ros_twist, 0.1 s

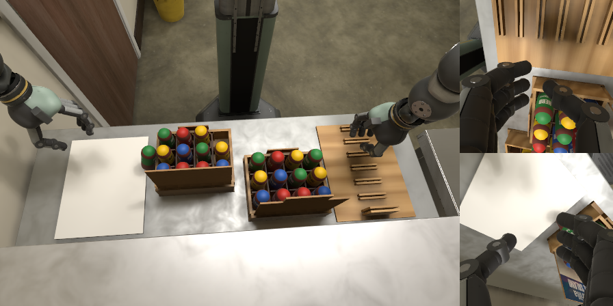R 450 -488 198, 11 18 -98, -70 71 6, 48, tips 0 -33 145, 23 32 147, 0 32 147, -23 32 147. L 500 229 172, -16 0 -99, 99 -2 -16, 15, tips 0 17 145, 23 -15 146, 0 -15 146, -23 -15 146. Base. Camera 767 -141 769, -39 4 -92, 8 100 1

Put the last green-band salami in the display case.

right_twist: {linear: {x: 0.012, y: 0.032, z: -0.006}, angular: {x: 0.00, y: 0.00, z: 0.00}}
right_gripper: {position: 0.048}
right_thumb: {thumb_x: 0.000, thumb_y: 0.000, thumb_z: 0.000}
right_index: {index_x: 0.000, index_y: 0.000, index_z: 0.000}
right_middle: {middle_x: 0.000, middle_y: 0.000, middle_z: 0.000}
right_ring: {ring_x: 0.000, ring_y: 0.000, ring_z: 0.000}
left_twist: {linear: {x: 0.000, y: 0.000, z: 0.000}, angular: {x: 0.00, y: 0.00, z: 0.00}}
left_gripper: {position: 0.015}
left_thumb: {thumb_x: 0.000, thumb_y: 0.000, thumb_z: 0.000}
left_index: {index_x: 0.000, index_y: 0.000, index_z: 0.000}
left_middle: {middle_x: 0.000, middle_y: 0.000, middle_z: 0.000}
left_ring: {ring_x: 0.000, ring_y: 0.000, ring_z: 0.000}
cmd_vel: {linear: {x: 0.000, y: 0.000}, angular: {z: 0.00}}
